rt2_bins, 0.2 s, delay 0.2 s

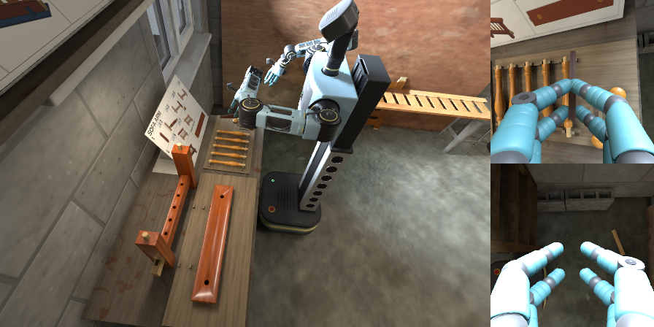R 270 -440 881, 45 0 -89, 0 -100 0, 19, tips 18 -18 131, 19 18 131, -19 17 131, -19 -17 131. L 443 -57 927, 41 25 -88, -6 -95 -30, 0, tips 19 3 130, 19 -7 130, -19 -9 130, -19 9 130. Base. Camera 319 881 1742, 2 -60 -80, -99 -11 5

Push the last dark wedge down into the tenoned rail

0 128 127 128 128 128 128 211 128 128 128 128 128 128 128 128 128 128 128 128 128 127 128 128 128 128 255 128 128 128 128 128 128 128 128 128 128 128 128 128 141 128
